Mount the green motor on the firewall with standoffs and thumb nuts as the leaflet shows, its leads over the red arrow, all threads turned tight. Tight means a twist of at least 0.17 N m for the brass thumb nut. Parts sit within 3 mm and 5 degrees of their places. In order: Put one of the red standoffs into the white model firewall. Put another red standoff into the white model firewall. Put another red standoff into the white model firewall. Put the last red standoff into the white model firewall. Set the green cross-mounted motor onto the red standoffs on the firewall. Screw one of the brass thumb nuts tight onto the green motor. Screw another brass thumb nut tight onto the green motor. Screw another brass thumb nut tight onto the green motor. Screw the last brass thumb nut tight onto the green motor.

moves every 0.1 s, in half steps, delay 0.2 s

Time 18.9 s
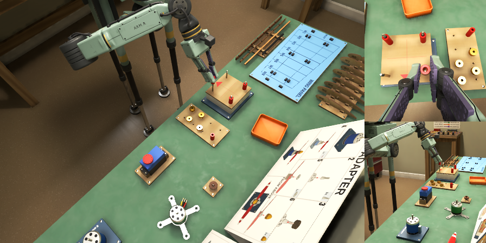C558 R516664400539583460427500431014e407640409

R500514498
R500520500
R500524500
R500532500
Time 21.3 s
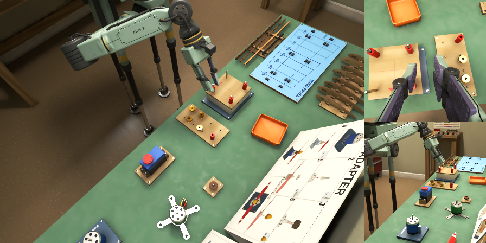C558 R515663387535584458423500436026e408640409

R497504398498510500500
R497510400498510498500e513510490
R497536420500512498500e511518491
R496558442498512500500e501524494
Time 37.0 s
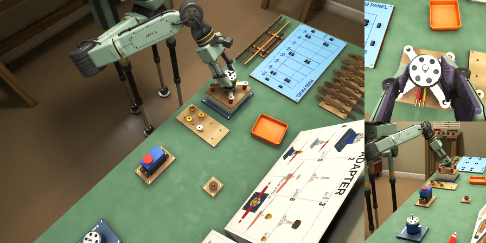C558 R530667399549581468446500416047e415643404

hold
R500496500
R500470500
R498440498502502502500e507462505
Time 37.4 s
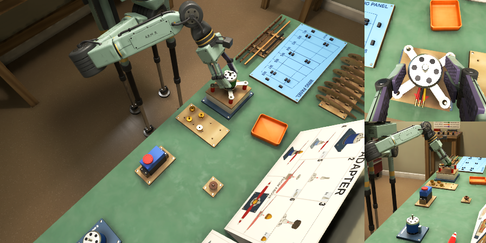C558 R530667399550581469447500416060e415643404

R482430486508506511500
R464440472513510522472
R442478455518512526500
R426516443518514526500e479496511
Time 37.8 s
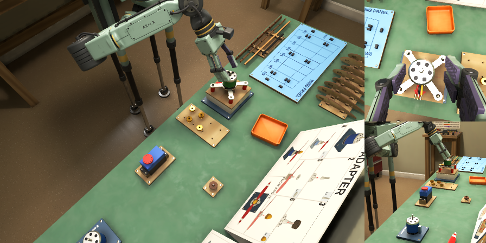C558 R528655397545584470444500417060e416637405

R414538433517514524500e468508514
R415540435517512524500e471510512
R415542435519512524500e479512509
R419546436520512526500e485508506
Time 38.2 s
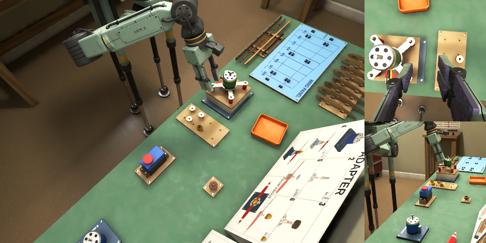C558 R512658386527594479437501423035e413634407

R435566450520514526500e501512496
R455584468522514525500e509518489
R478584485517512520500e514522486
R491564495512508515500e513518488
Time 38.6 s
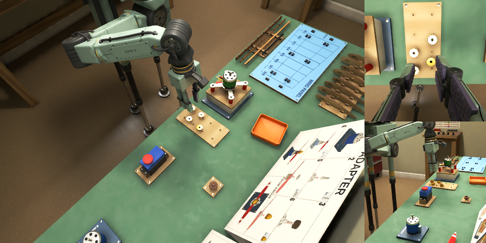C558 R498668375511599490431501428032e410637408

R498536502
hold
hold
hold
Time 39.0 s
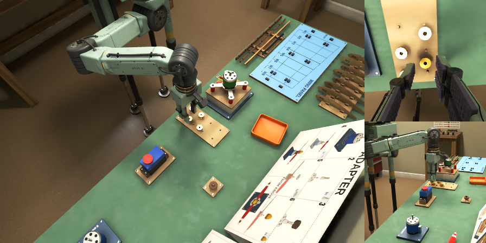C558 R495681373500600500426500432032e413641406

R500518498
R500536498
R500538500
R500528500
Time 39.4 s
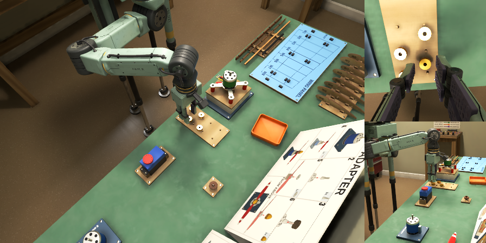C558 R495682373500600500426500432032e413641405

R500516500
R500506500
hold
R500498500500500500483
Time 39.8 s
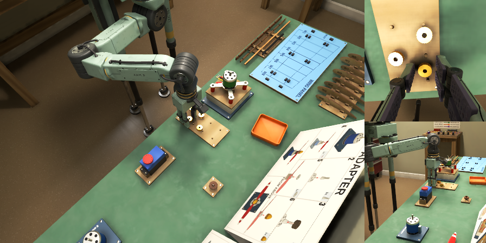C558 R495689373500600500426500432032e412645405

R500500500
Re498492502
hold
hold
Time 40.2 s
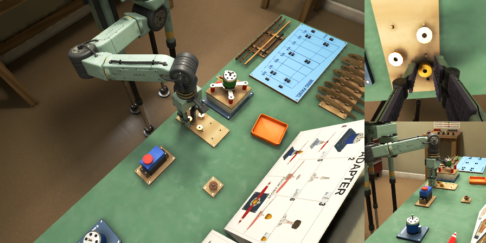C558 R495689373500600500426500432023e412645405

hold
R500494500500500500494
R500466500500498500500
R500436500500494500500
R502408502500488500500e516456502
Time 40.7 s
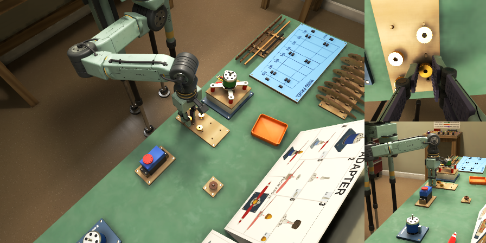C558 R495689373500600500426500432021e412644405

R505398509500480502500e521448503
R521412536500474502500e524454501
R537438566500470500500e524466499
R550470586500472500500e527478494
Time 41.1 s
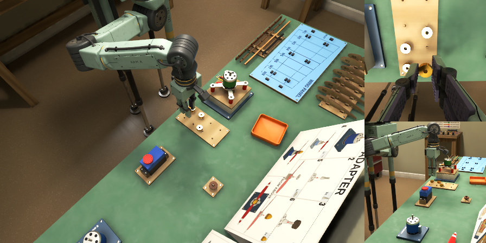C558 R495674374500600500431500428021e415636406

R555492596502474500500e533488490
R557502597502476500500e539490487
R557504599502478500500e545488486
R561504595502478500500e556488484
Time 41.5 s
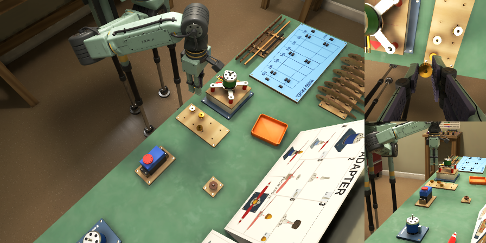C558 R505663390500600499449499414021e421631405

R570504586502476500500e568486483
R579504560502476500500e582488483
R579506532502480500500e581492485
R560514510502486498500e557504488
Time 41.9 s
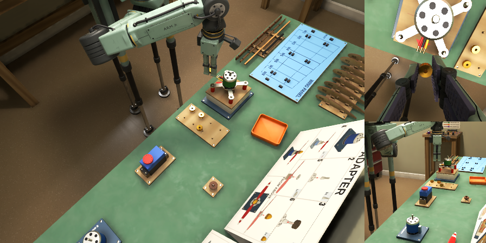C558 R516664408499600499462499408021e432627401

R532522498500492498500
R511518494
R502506498
hold
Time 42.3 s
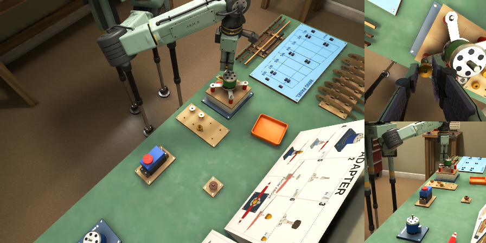C558 R531667413499600500475500403021e445627399

hold
R500504500
R500510500
R500512500
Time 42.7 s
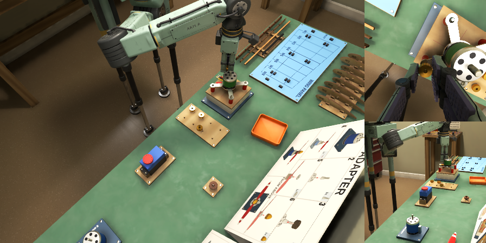C558 R531667413500600500475500403021e445628398

R500510500500508500500
R500504500500548500500e491478509
R498500500500590500500
R498500500500612500500
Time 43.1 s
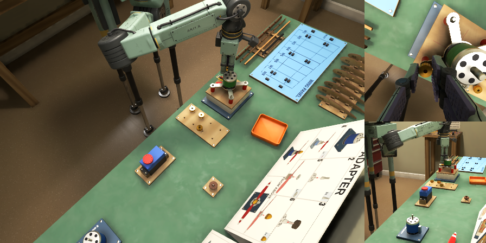C558 R531669413500600500473500404021e445629398

R498500500500614500500e493480509
R500500500500616500500e500496502
R500500500500616500500e502504498
R500500500500618500500e502506498
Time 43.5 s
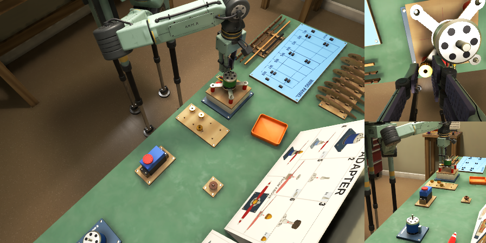C558 R531670413500600500416500446020e443623401

R500500500500618500500e502504498
R500500500500616500500e498496502
R500500500502618500500e500502500
R500500500502616500500e498496502
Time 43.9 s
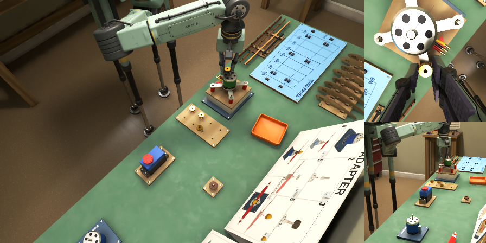C558 R531670413500600500404500527020e443623401

R500500500500616500500e500500500
R500500500500616500500e502500500
R500500500500618500500e500500500
R502500500500618500500e502500500
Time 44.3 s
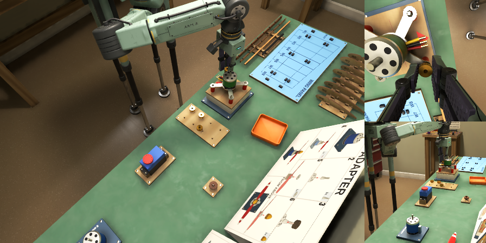C558 R531670413500600500456500590020e442623401

R502500500500620500500e500494502
R502500500500618500500e500500500
R502498500500618500500e501508496
R502498500500618500500e500500500
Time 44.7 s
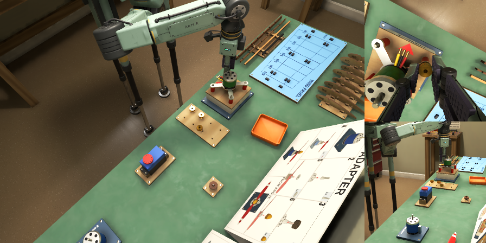C558 R531670413500600500529500596020e442623401

R502498500500618498500e500504498
R502498500500618498500e498496502
R502498500500616500500e500500500
R500498500500620500500e500500500
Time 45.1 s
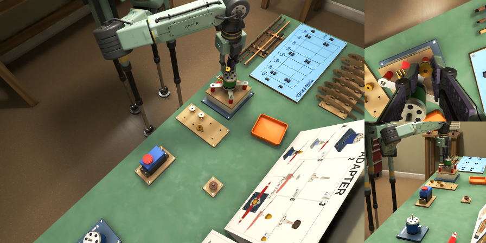C558 R531670413500600500595500531020e443623401

R500498500498620500500e498496502
R500498500500618500500
R500498500500610500500e494472515
R500498500500568500500
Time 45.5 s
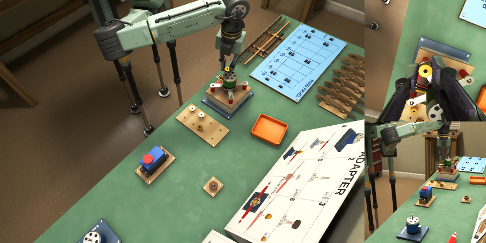C558 R531670413500600500587500450020e443623401

R500498500498526500500
hold
hold
R500500500500498500510
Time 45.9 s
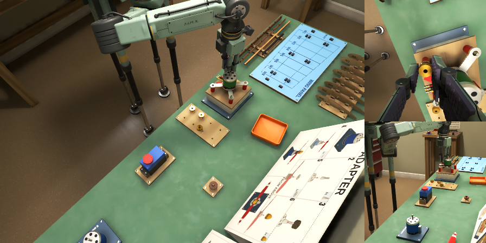C558 R531670413500600500550500413020e442619403

R500500500500488500504
R500500502500448500500
R500500502500406500500
R500502500500384500500
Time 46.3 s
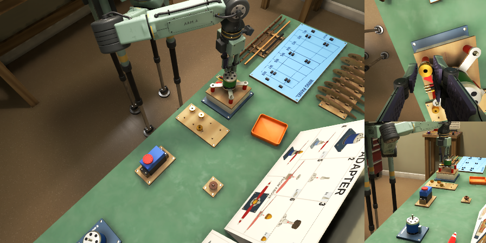C558 R531670413500600500551500414025e442619403

R500502498500382500500e515552478
R500500498500382500500e508532487
R500500498498380500500e505512495
R500500500498378500500e500494502
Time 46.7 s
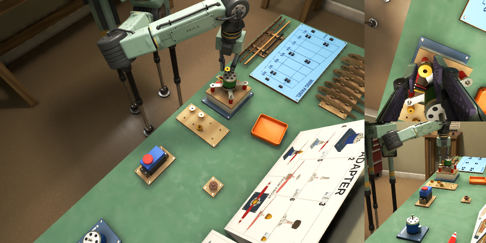C558 R531670413500600500593500464025e444630398

R500500500500378500500e502500500
R500500500500380500500e500496502
R500500500500380500500e500500500
R500500500500380500500e500496502
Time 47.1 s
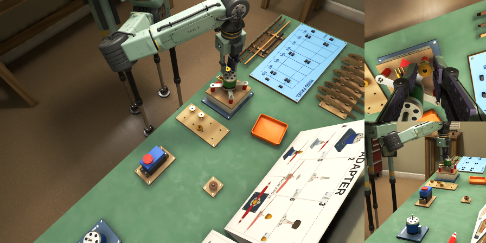C558 R531670413500600500582500557025e445631397

R500500500500378500500e500496502
R500500500498380500500e502500500
R500500500498380500500e502502498
R500500500500378500500e504506497
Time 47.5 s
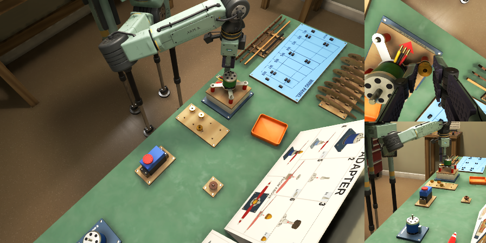C558 R531670413500600500508500600025e445631397

R500500500500380500500e500496502
R502500502500380500500e502502500
R500500502500380500500e500494502
R500500500500380500500e500494502
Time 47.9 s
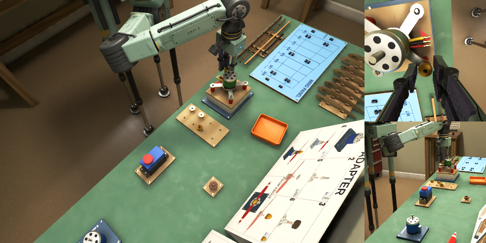C558 R531670413500600500429500570025e445631397

R500500500500378500500e500498500
R500500500500378500500e502506498
R500500500500378500500e502506498
R500500500500378500500e498498500
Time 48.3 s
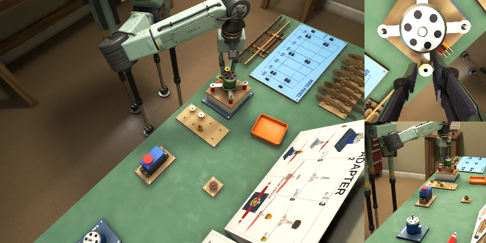C558 R531670413500600500400500491025e445631397

R500500500500378500500e502506498
R500500500500380500500e501512496
R500500500500388500490e502506498
R500500500500430500500
